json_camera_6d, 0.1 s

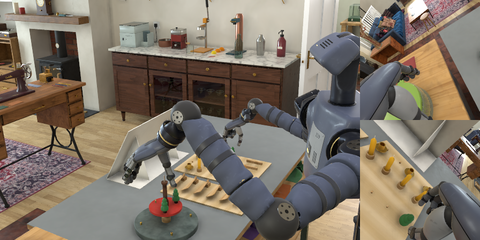R 256 112 2108, 3 94 35, -94 -9 33, 29, tips 15 16 124, 15 77 126, 7 44 74, -10 40 66, -22 39 60. L -73 157 1136, 3 94 35, 94 10 -34, 96, tips 15 12 123, 21 -106 124, 4 -106 125, -13 -107 122, -28 -104 102. Base. Camera 930, -3 -94 -35
{"right": {"position": [0.256, 0.112, 2.108], "rotation": [-0.340, 0.336, -0.878, -0.940, -0.091, 0.329], "gripper": 0.029, "thumb": [0.015, 0.016, 0.124], "index": [0.015, 0.077, 0.126], "middle": [0.007, 0.044, 0.074], "ring": [-0.010, 0.040, 0.066], "little": [-0.022, 0.039, 0.060]}, "left": {"position": [-0.073, 0.157, 1.136], "rotation": [0.352, -0.336, 0.874, 0.936, 0.096, -0.340], "gripper": 0.096, "thumb": [0.015, 0.012, 0.123], "index": [0.021, -0.106, 0.124], "middle": [0.004, -0.106, 0.125], "ring": [-0.013, -0.107, 0.122], "little": [-0.028, -0.104, 0.102]}, "base": [0.000, 0.000, 0.000]}

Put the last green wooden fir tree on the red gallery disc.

{"right": {"position": [0.256, 0.117, 2.109], "rotation": [-0.340, 0.336, -0.878, -0.940, -0.091, 0.329], "gripper": 0.023, "thumb": [0.015, 0.021, 0.124], "index": [0.015, 0.070, 0.126], "middle": [0.007, 0.044, 0.074], "ring": [-0.010, 0.040, 0.066], "little": [-0.021, 0.039, 0.060]}, "left": {"position": [-0.073, 0.157, 1.136], "rotation": [0.352, -0.336, 0.874, 0.936, 0.096, -0.340], "gripper": 0.096, "thumb": [0.015, 0.012, 0.123], "index": [0.021, -0.106, 0.124], "middle": [0.004, -0.106, 0.125], "ring": [-0.013, -0.107, 0.122], "little": [-0.028, -0.104, 0.102]}, "base": [0.000, 0.000, 0.000]}
